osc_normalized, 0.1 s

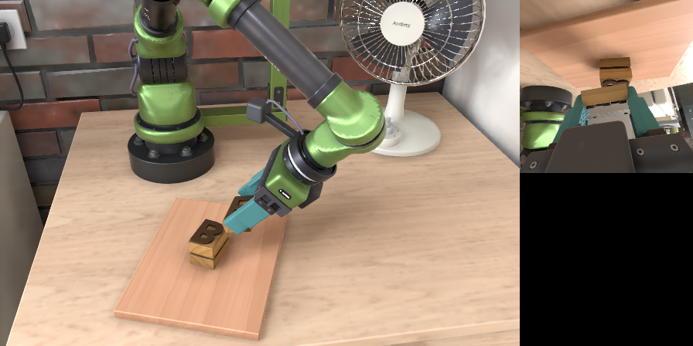R 314 106 107, -33 -57 -76, 91 -41 -9, 55. Camera 866 42 538, -82 13 -56, 15 99 1

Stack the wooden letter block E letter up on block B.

[-0.011, -0.081, 0.006, -0.135, 0.023, -0.043, 0.04]
